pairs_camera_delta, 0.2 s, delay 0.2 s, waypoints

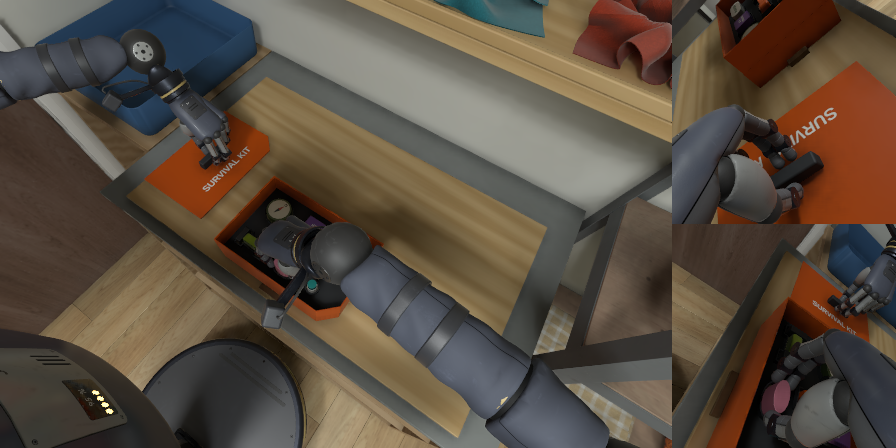R -93 74 585, -5 46 89, -78 -58 26, 28, tips 15 26 124, 24 68 126, 6 69 126, -10 41 60, -22 40 54. L -277 -156 744, -4 45 89, -82 -52 22, 21, tips 15 -29 124, 24 -65 125, 6 -65 125, -10 -40 66, -21 -39 59. Base. Camera 642, 4 -46 -89

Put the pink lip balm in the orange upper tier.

R: position x=+0 y=+0 z=+0 grip=+7 thumb thumb_x=+0 thumb_y=-4 thumb_z=+0 index index_x=+0 index_y=+4 index_z=+0 middle middle_x=+0 middle_y=+4 middle_z=+0 ring ring_x=+1 ring_y=-1 ring_z=+1 little little_x=+1 little_y=-1 little_z=+1 | L: position x=+0 y=+0 z=+0 rotation rx=-0.7 ry=-0.1 rz=+0.0 grip=+2 thumb thumb_x=+0 thumb_y=+1 thumb_z=+0 index index_x=+0 index_y=-1 index_z=+0 middle middle_x=+0 middle_y=-1 middle_z=+0 ring ring_x=+0 ring_y=+0 ring_z=+0 little little_x=+0 little_y=+0 little_z=+0 | base forward=+0 left=+0 turn_left=+0.0
